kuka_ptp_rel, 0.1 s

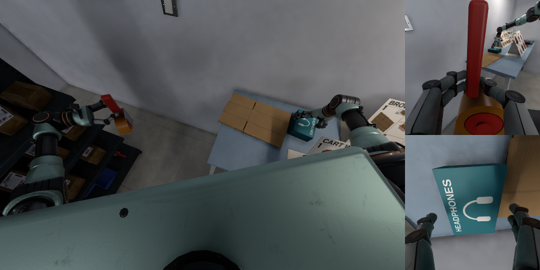R joints 4 55 56 55 -60 -79, 411 -699 83, 19 -15 -97, 63 78 0, 126, tips 0 -75 145, 12 74 146, -12 74 146. L joints 24 33 57 109 -95 -14, 551 298 268, 20 -96 -19, -97 -18 -15, 16, tips 0 17 145, 12 -16 146, -12 -16 146. Torso joints 867. Base. Camera 115 -12 787, 42 -8 -90, -19 -98 0

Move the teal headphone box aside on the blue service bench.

R: PTP_REL {A1 -0.41, A2 0.19, A3 0.40, A4 0.21, A5 0.03, A6 0.27}
L: PTP_REL {A1 0.06, A2 -0.03, A3 -0.09, A4 -0.05, A5 -0.02, A6 -0.02}
L: GRIP(1.3)
